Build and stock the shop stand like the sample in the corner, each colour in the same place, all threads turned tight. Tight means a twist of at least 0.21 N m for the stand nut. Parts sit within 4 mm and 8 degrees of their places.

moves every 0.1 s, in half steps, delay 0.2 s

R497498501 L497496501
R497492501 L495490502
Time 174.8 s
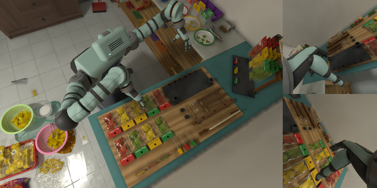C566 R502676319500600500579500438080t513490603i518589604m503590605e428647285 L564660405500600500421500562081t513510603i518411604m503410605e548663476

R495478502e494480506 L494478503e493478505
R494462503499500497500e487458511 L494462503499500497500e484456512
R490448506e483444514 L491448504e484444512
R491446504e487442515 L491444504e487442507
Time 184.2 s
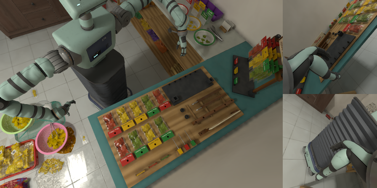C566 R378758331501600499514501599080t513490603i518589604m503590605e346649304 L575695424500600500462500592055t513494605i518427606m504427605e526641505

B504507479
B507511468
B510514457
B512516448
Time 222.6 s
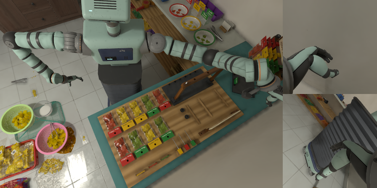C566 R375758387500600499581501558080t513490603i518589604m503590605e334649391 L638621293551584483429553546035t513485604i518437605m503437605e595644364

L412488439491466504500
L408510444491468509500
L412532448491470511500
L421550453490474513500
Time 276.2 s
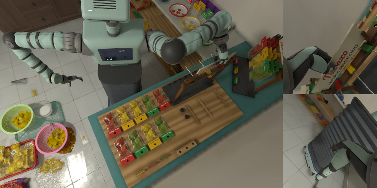C566 R375758387500600499581501558080t513490603i518589604m503590605e334649391 L605646365521597508458502591002t513469604i518454605m503455605e534599340

L503508504
L501504503
hold
hold
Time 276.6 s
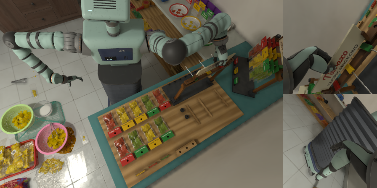C566 R375758387500600499581501558080t513490603i518589604m503590605e334649391 L606648365521597508458502591002t513469604i518454605m503455605e535600339

L501510503
L501522503
L501522503
L501514503
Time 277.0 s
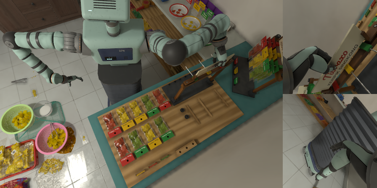C566 R375758387500600499581501558080t513490603i518589604m503590605e334649391 L606651365521597508458502591002t513469604i518454605m503455605e535601339

L501506503
hold
Lt499492498m501504498
hold
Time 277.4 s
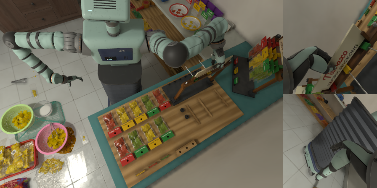C566 R375758387500600499581501558080t513490603i518589604m503590605e334649391 L605653365521597508458502591002t513469604i518454605m503455605e536602338

Lt500494499i500503499m501503499
Lt500498500i500501500m500501500
Lt500500499i500499500m499499500
Lt500501500i500499500m499499500
Lt500502499i500498499m499498499
Lt500503500i500497500m500497500
L501494503t500506500i500494500m500492500
L501472503i500494500
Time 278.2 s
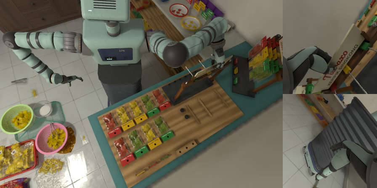C566 R375758387500600499581501558080t513490603i518589604m503590605e334649391 L605653365521597508458502591006t513471604i518452605m503453605e536602338

L501448498500502500500t500503500i500495500
L494452474503512499500m501497500
L487470449506522497500t500502500i500497500m501497500
L483492433509530496500t500508500i500492500m500492500
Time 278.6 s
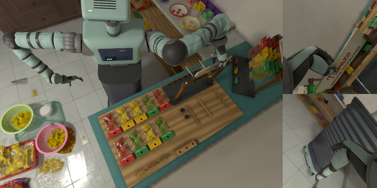C566 R375758387500600499581501558080t513490603i518589604m503590605e334649391 L605645363521597508462501592018t513476604i518446605m503446605e532599339

L480512425509536496500t500512500i500488500m500489500
L481522427508536498500
L481528432508536498500
L482532437507536499500m500498500
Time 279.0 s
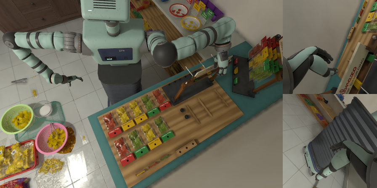C566 R375759387500600499581501558080t513490603i518589604m503590605e334649391 L601646348526596510483495598035t513484604i518437605m503437605e524603336

L484534443509536500500
L487538445507538499500
L488540448506538501500
L489542455507536504500
